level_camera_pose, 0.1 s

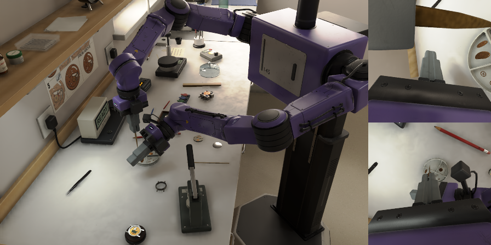R -188 659 899, 0 100 0, 80 0 60, 2. L -191 717 804, -73 38 -57, 32 93 20, 0. Base. Camera 1674, -2 58 81, 100 4 0
R453665475500600500580500560002 L452679451427538443532593520000 B500500500

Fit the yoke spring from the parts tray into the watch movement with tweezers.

R453665474500600500580500560000
